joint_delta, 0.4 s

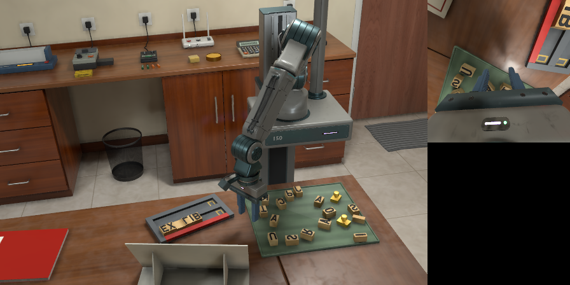R joints 6 50 -29 99 34 41 0, 536 -241 68, 0 0 -100, -80 -60 0, 44. Torso joints 525. Base. Camera 1616 -417 928, -87 7 -49, 11 99 -5

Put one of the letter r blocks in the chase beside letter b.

R384499513495485497526500 B500500500
